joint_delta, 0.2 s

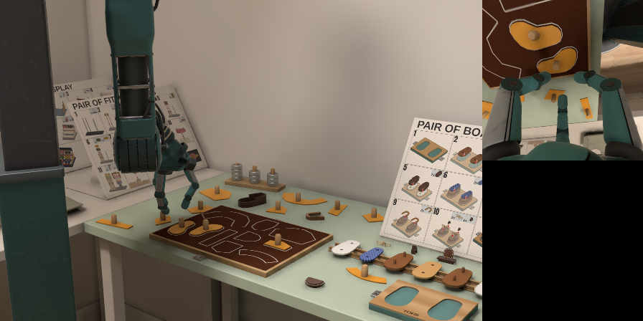R joints -80 -4 106 -41 -99 -98, 200 261 833, 0 0 -100, -99 17 0, 44, tips 0 -31 153, 26 15 153, -26 15 152. Torso joints 750. Base. Camera -130 -1195 1349, 32 91 -27, 94 -33 -1

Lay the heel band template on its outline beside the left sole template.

R422506514519564393502t500500500i501501500m499501500 B500500500
